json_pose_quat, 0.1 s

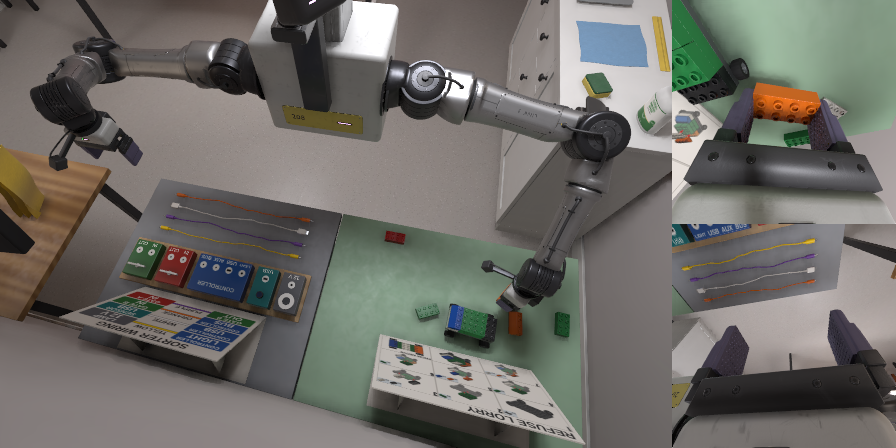R 315 -449 435, 0 0 -100, 0 -100 0, 94. L 352 577 91, 0 0 -100, -85 52 0, 62. Camera 689 230 1110, -40 -16 -90, -23 97 -7
{"right": {"position": [0.315, -0.449, 0.435], "rotation": [0.000, 1.000, 0.000, 0.000], "gripper": 0.094}, "left": {"position": [0.352, 0.577, 0.091], "rotation": [0.000, -0.488, 0.873, 0.001], "gripper": 0.062}}

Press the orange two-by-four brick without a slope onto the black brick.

{"right": {"position": [0.316, -0.449, 0.435]}, "left": {"position": [0.399, 0.554, 0.111], "rotation": [0.000, -0.589, 0.808, 0.001], "gripper": 0.053}}
